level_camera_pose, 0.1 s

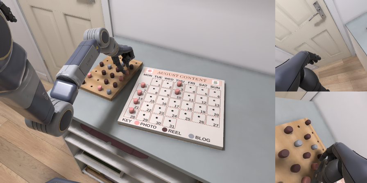R -72 540 694, 28 96 -9, 29 0 96, 18, tips 15 24 125, 15 70 126, 6 43 74, -10 40 66, -22 39 60. L -541 347 735, 0 100 0, -23 0 -97, 96, tips 15 12 123, 21 -106 124, 4 -106 125, -13 -107 122, -28 -104 102. Base. Camera 1353, -2 70 71, 100 3 0
R482635424528596491529500596018t500500500i500500500m500500500r500500500l500500500 L365587434500600500477500403096t500500500i500500500m500500500r500500500l500500500 B500500500

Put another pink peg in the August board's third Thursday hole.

R482639424528596491529500596011t500505500i500494500m500500499l501500499
